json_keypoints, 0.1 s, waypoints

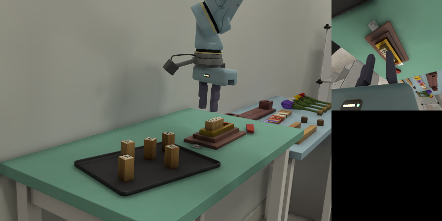R 571 -156 92, 0 1 -100, 95 -32 0, 26. Camera 159 601 268, 55 -80 -22, -82 -57 5
{"arm": {"points": [571.2, -157.1, 211.7, 549.4, -149.1, 91.7, 592.9, -163.9, 91.6]}}

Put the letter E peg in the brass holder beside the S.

{"arm": {"points": [574.7, -141.9, 209.3, 554.1, -131.9, 89.3, 596.1, -150.7, 89.3]}}
